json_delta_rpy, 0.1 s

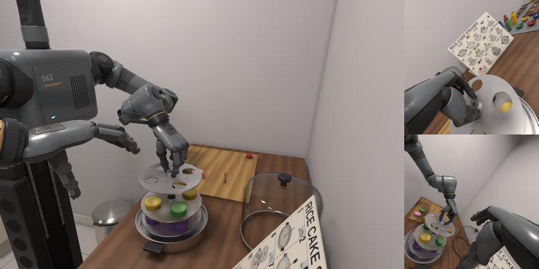R 436 -290 332, 25 44 -86, 44 75 50, 96, tips 17 -13 122, 29 106 123, 6 107 125, -18 107 121. L 478 -44 198, 2 -1 -100, -92 40 -2, 10, tips 17 -27 124, 25 -61 125, 6 -45 63, -14 -43 56. Base. Camera 705 -627 544, -22 91 -35, 97 24 1

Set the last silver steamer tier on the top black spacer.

{"left": {"position": {"x": 0.0, "y": 0.7, "z": -2.5}, "rotation": {"roll": 0.4, "pitch": 0.1, "yaw": 0.2}, "grip": 0.00}}
